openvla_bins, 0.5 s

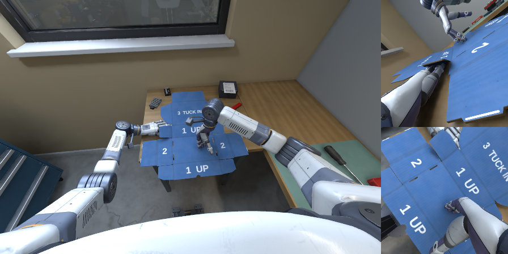R 72 108 665, 20 96 22, -39 -13 91, 96, tips 15 -12 123, 21 102 126, 5 99 126, -12 100 123, -28 104 102. L -177 57 827, 42 43 79, -85 50 18, 28, tips 55 -104 75, 26 -140 100, 5 -153 102, -18 -145 97, -40 -122 85. Base. Head -7 52. Camera 1502, 0 -62 -79

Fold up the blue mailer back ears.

128 128 128 128 128 128 255 128 128 128 128 130 127 127 133 126 128 134 126 128 128 128 128 128 128 128 128 128 81 130 129 127 128 125 125 128 130 130 128 128 128 128 128 128 128 128 128 128 128
